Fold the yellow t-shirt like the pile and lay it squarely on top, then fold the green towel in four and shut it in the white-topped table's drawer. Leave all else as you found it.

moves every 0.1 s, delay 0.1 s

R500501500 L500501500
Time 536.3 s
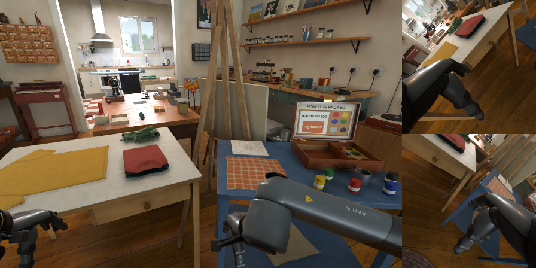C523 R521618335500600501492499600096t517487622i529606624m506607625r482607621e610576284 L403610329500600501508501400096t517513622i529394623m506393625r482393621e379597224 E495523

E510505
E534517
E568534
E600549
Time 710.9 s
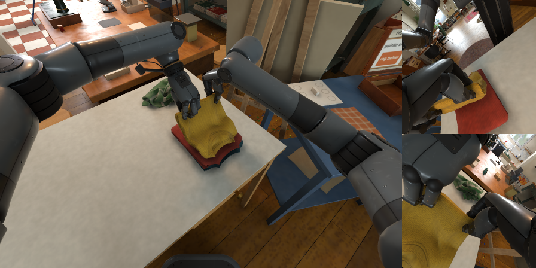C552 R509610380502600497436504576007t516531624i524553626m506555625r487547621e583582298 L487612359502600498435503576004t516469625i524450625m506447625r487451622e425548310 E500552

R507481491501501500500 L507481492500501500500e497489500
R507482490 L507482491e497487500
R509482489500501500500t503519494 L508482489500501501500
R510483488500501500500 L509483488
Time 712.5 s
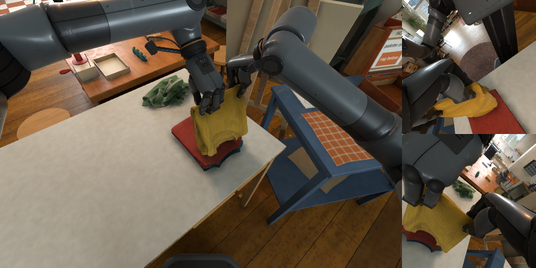C552 R524589361500600500439500580007t516531624i524553626m506555625r487547621e601578288 L502590341500600499439501579004t516469625i524450625m506447625r487451622e422535308 E500552

hold
hold
hold
R500499500
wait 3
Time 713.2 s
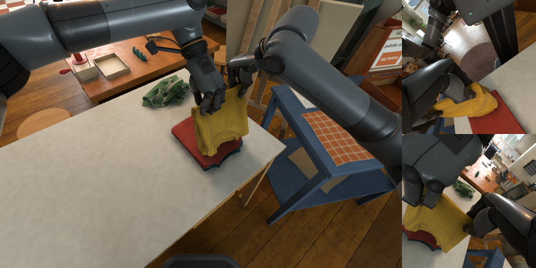C552 R524588361500600500439500580007t516531624i524553626m506555625r487547621e602578288 L502590341500600499439501579004t516469625i524450625m506447625r487451622e422535308 E500552

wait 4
R500498499 L501498499
R501496499 L501495498
R501492498 L501492498
R502489497 L501490497
R502488497 L502489497
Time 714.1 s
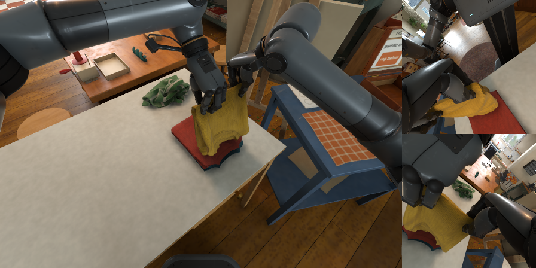C552 R524586360500600500439500580007t516531624i524553626m506555625r487547621e602577288 L502587340500600499439501579004t516469625i524450625m506447625r487451622e422534308 E500552

R502488497 L502488497
R502488497 L502488497
R502489497 L502489497
R501491498 L501491497
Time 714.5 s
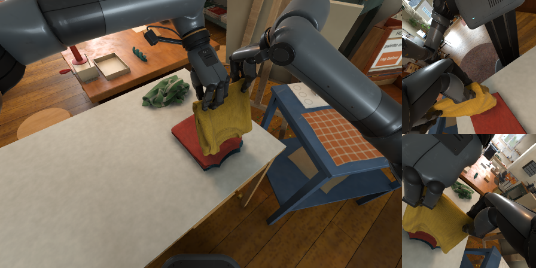C552 R525582359500600500439500580007t516531624i524553626m506555625r487547621e602575288 L503583339500600499439501579004t516469625i524450625m506447625r487451622e422533307 E500552

R501494499 L501494498
R500497500
hold
hold
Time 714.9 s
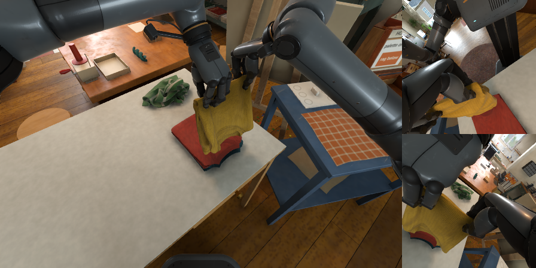C552 R526579359500600500439500580007t516531624i524553626m506555625r487547621e602574289 L504580338500600499439501579004t516469625i524450625m506447625r487451622e422532307 E500552

hold
hold
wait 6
R502499497 L501499497
R503499494 L503499495501500500500
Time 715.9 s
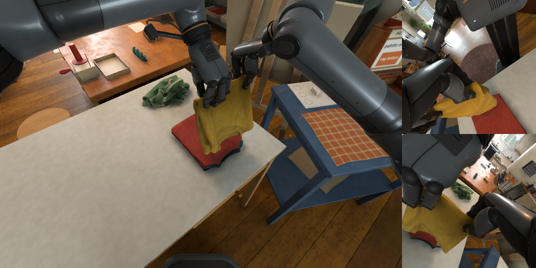C552 R526579359500600500439500579007t516531624i524553626m506556625r487547621e603574289 L504581338500600499439501579004t516469625i524450625m506447625r487451622e422532307 E500552

R504499492 L504499493
R505499491 L505499491e500495499
R505499491 L505499490
R505498491 L505498491
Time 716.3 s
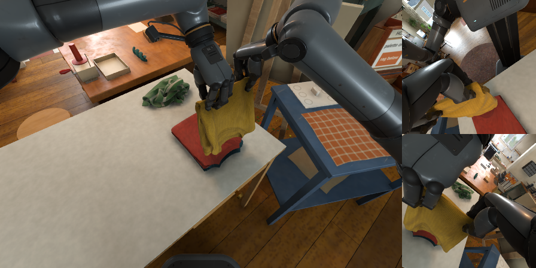C552 R528579355500600500439500579007t516531624i524553626m506556625r487547621e605575286 L506580335500600500439500579004t516469625i524450625m506447625r487451622e421530307 E500552

R504498492 L504498492
R503499494 L503499494
R502500497 L502500496
hold
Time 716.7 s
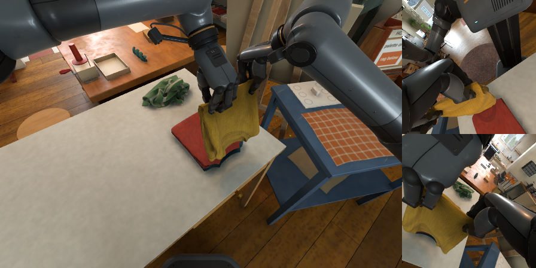C552 R529578353500600500439500580007t516531624i524553626m506556625r487547621e607575284 L507580332500600500439500579004t516469625i524450625m506447625r487451622e421530307 E500552

hold
hold
hold
R500499499500499501500
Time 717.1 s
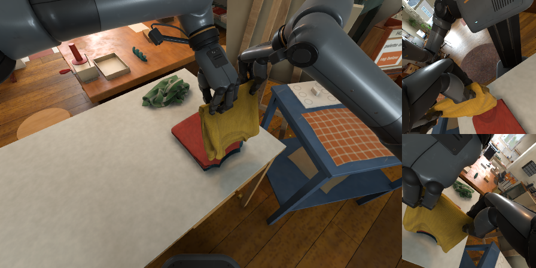C552 R529578353500600500439500580007t516531624i524553626m506556625r487547621e607575284 L507580332500600500439500579004t516469625i524450625m506447625r487451622e421530306 E500552

R499499499
R499500500500500500500
hold
hold
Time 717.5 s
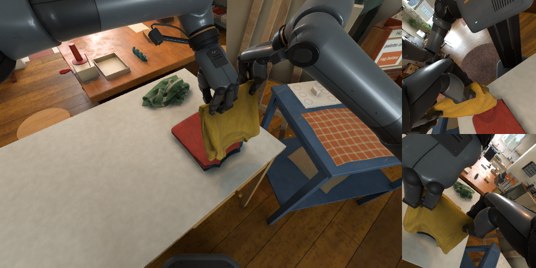C552 R529578352500600500439500579007t516531624i524553626m506556625r487547621e607575284 L507580332500600500439500579004t516469625i524450625m506447625r487451622e421530307 E500552

hold
hold
R500501499 L500501500
R500502500 L500502500
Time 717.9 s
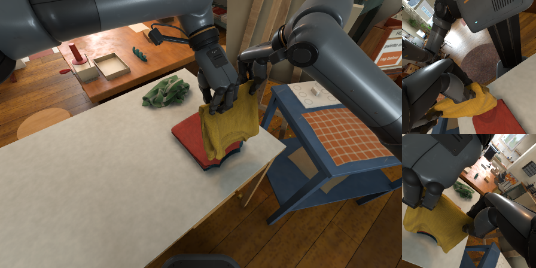C552 R529578352500600500439500579007t516531624i524553626m506556625r487547621e607575284 L507580332500600500439500579004t516469625i524450625m506447625r487451622e421530307 E500552

R500503500 L500503500
R500504501 L499504500
R499505501 L499505501
R499507502 L498507502
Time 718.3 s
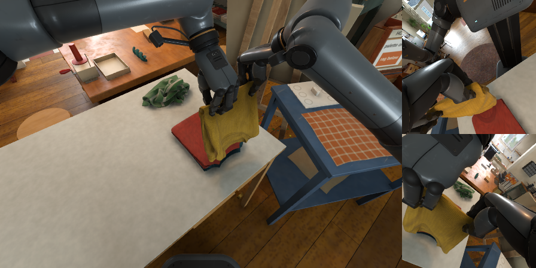C552 R529580353500600500439500579007t516531624i524553626m506556625r487547621e607576284 L507582332500600500439500579004t516469625i524450625m506447625r487451622e421531307 E500552

R499508502 L498508502
R498509503 L497509503
R497510504 L496509504
R496511506 L495510506500500501500
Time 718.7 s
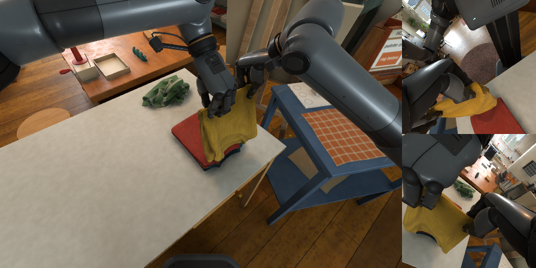C552 R528583354500600500439500579007t516531624i524553626m506556625r487547621e606577283 L506585333500600500439500579004t516469625i524450625m506447625r487451622e421532307 E500552

R494510508 L494510508
R493510509 L493511509e500502500
R493511510 L493511510
R493511509 L493511510
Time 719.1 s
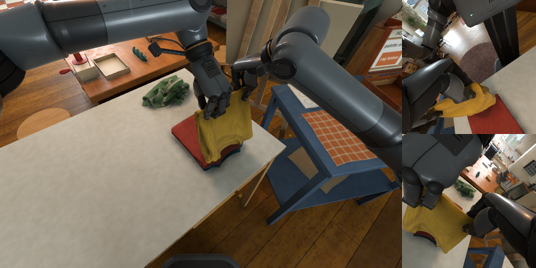C552 R526588358500600500439500579007t516531624i524553626m506556625r487547621e603579285 L503590337499600500439500579004t516469625i524450625m506447625r487451622e421534307 E500552

R493511509 L492512509
R493512510 L492513509
R492513510 L492513510
R492514510 L492513511
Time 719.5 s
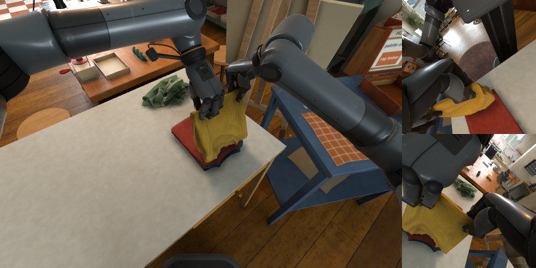C552 R522593362500600500439500579007t516531624i524553626m506556625r487547621e600581287 L500595341500600500439500579004t516469625i524450625m506447625r487451622e421538308 E500552

R492514510 L492514511
R492515510 L492514510
R492514510 L492515510
R492514510 L492514510501500500500e502503501
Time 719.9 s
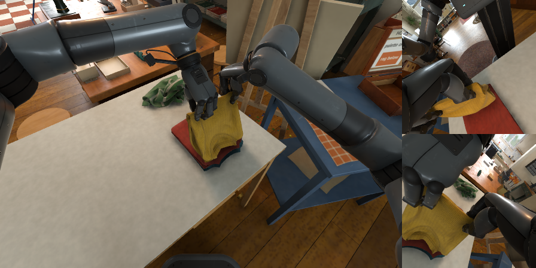C552 R519600366500600499439500579007t516531624i524553626m506556625r487547621e597583289 L497601346499600500439500579004t516469625i524450625m506447625r487451622e422542309 E500552

R493515510 L492514510
R493515510 L493514509
R493515510 L492516509
R492516510 L492516510
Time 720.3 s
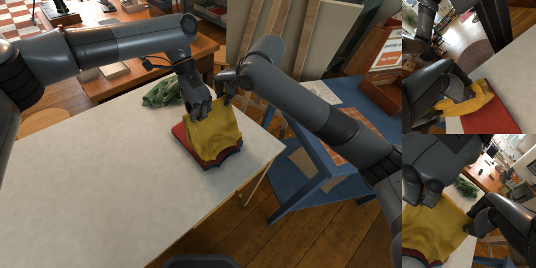C552 R516606371500600500439500579007t516532624i524553626m506556625r487547621e593584291 L494608350500600501439499579004t516469625i524450625m506447625r487451622e423544309 E500552

R493517509 L492515510
R493515509 L493515509
R494515508 L493516509
R494515508 L493516509
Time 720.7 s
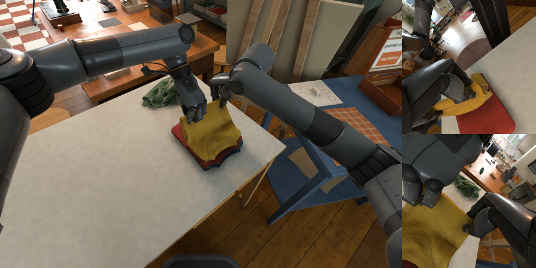C552 R512613375500600500439500579007t516532624i524553626m506556625r487547621e589586293 L490614354500600500439499579004t516469625i524450625m506447625r487451622e425549310 E500552

R494516508 L494515508
R494516508 L494515507
R494515508 L494515507e507506502
R494515507 L494515507e509506503
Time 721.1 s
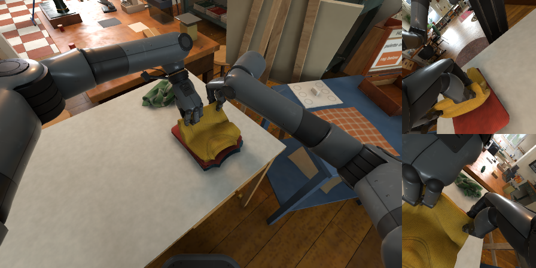C552 R510620379500600500439500579007t516532624i524553626m506556625r487547621e585588294 L487621358500600500439499579004t516469625i524450625m506447625r487451622e427552310 E500552

R495515507 L494515508e510507503
R496515506 L495515507
R495514506 L495513506
R496512505 L496512505
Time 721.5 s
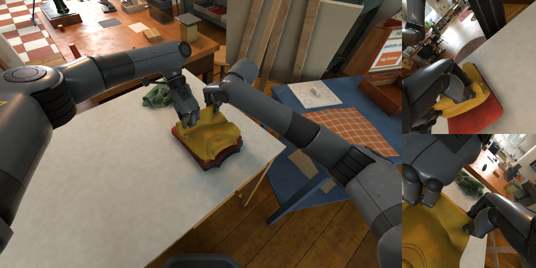C552 R508626381500600500439500579007t516532624i524553626m506556625r487547621e582589294 L485628361500600500439499579004t516469625i524450625m506447625r487451622e430555311 E500552

R497510504 L497510504
R498508503 L497508503
R499506502 L498505502
R499504501 L499504501
